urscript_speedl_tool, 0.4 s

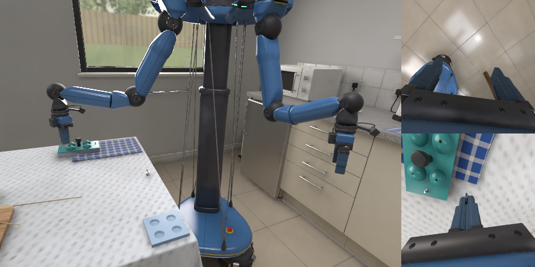R -598 422 984, 1 100 0, 80 -1 -60, 3. L 514 369 748, 3 100 -8, -42 -6 -91, 94. Base. Camera 526, 2 34 94, 100 -5 0

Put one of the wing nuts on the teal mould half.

speedl(in_tool([0.027, -0.207, -0.004, 0.00, -0.01, 0.40]), a=5) # right
rq_move(255) # right
speedl(in_tool([0.000, 0.000, 0.000, 0.00, 0.00, 0.00]), a=5) # left
rq_move(0) # left
set_base([0.000, 0.000, 0.000])
